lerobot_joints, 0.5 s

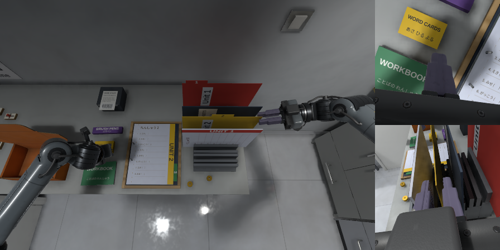R joints 67 60 -92 73 -39 65 30, 514 -277 252, -1 95 -31, 100 0 -2, 19. L joints 7 48 -21 110 -72 -60 -62, 431 354 106, 35 16 -92, 26 -96 -7, 0. Torso joints 540. Base. Head 0 66. Camera 220 0 844, 41 0 -91, 0 -100 0
{"right_j1.pos": 67.5, "right_j2.pos": 59.6, "right_j3.pos": -91.6, "right_j4.pos": 72.9, "right_j5.pos": -38.9, "right_j6.pos": 64.6, "right_j7.pos": 30.2, "right_grip.pos": 20, "left_j1.pos": 6.7, "left_j2.pos": 48.5, "left_j3.pos": -20.8, "left_j4.pos": 110.0, "left_j5.pos": -72.2, "left_j6.pos": -59.6, "left_j7.pos": -61.7, "left_grip.pos": 0, "t1.pos": 540.1, "forward.pos": 0.0, "left.pos": 0.0, "turn_left.pos": 0.0, "pan.pos": 0.1, "tilt.pos": 65.8}

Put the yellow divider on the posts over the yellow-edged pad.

{"right_j1.pos": 66.5, "right_j2.pos": 59.4, "right_j3.pos": -90.5, "right_j4.pos": 73.7, "right_j5.pos": -38.3, "right_j6.pos": 63.4, "right_j7.pos": 30.9, "right_grip.pos": 0, "left_j1.pos": 6.8, "left_j2.pos": 48.5, "left_j3.pos": -20.8, "left_j4.pos": 110.0, "left_j5.pos": -72.2, "left_j6.pos": -59.6, "left_j7.pos": -61.7, "left_grip.pos": 0, "t1.pos": 540.1, "forward.pos": 0.1, "left.pos": 0.0, "turn_left.pos": 0.0, "pan.pos": 0.0, "tilt.pos": 65.8}
